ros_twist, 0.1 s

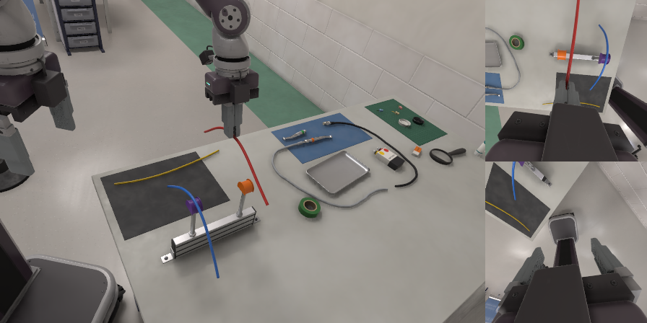R 339 -86 1211, 0 0 -100, 0 -100 0, 94. L 594 123 1144, 15 -14 -98, -83 -56 -5, 5. Camera 628 -399 1535, 0 74 -67, 98 13 15

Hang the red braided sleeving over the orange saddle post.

right_twist: {linear: {x: 0.003, y: -0.004, z: -0.001}, angular: {x: 0.00, y: 0.00, z: 0.00}}
right_gripper: {position: 0.094}
left_twist: {linear: {x: 0.116, y: -0.071, z: -0.075}, angular: {x: -0.03, y: 0.01, z: 0.25}}
left_gripper: {position: 0.000}
